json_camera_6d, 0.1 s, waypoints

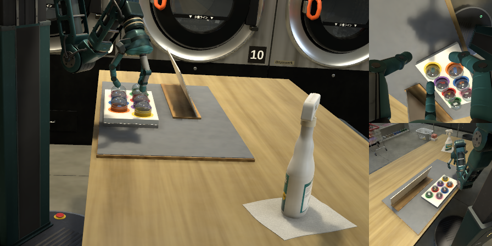R -150 -118 1615, -8 95 31, -60 -29 74, 75, tips 0 -46 153, 40 23 153, -39 23 152. Base. Camera 560, 8 -95 -31
{"arm": {"position": [-0.150, -0.118, 1.615], "rotation": [-0.796, 0.127, -0.592, -0.600, -0.291, 0.745], "gripper": 0.075, "thumb": [0.000, -0.046, 0.153], "index": [0.040, 0.023, 0.153], "middle": [-0.039, 0.023, 0.152]}, "base": [0.000, 0.000, 0.000]}

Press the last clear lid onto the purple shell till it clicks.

{"done": true}
